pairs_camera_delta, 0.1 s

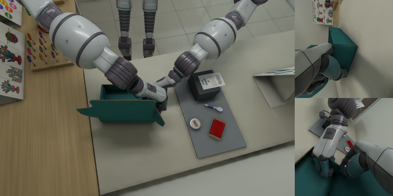R 26 45 761, -2 64 77, 100 1 2, 0, tips 20 51 152, 30 65 154, 6 63 154. L 34 49 836, -8 94 34, 100 8 1, 5, tips 20 -50 152, 29 -77 153, 6 -75 154. Base. Camera 1633, 4 -40 -92

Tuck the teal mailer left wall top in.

R: position x=-6 y=+4 z=+9 rotation rx=+0.1 ry=-0.5 rz=+0.2 thumb thumb_x=+1 thumb_y=+1 thumb_z=+0 index index_x=+0 index_y=+0 index_z=+0 middle middle_x=+0 middle_y=+0 middle_z=+0 | L: position x=+1 y=+2 z=+3 rotation rx=+0.0 ry=+0.2 rz=+0.0 grip=-5 thumb thumb_x=+1 thumb_y=-3 thumb_z=-1 index index_x=+0 index_y=+2 index_z=-1 middle middle_x=+1 middle_y=+4 middle_z=-2 | base forward=+0 left=+0 turn_left=+0.0
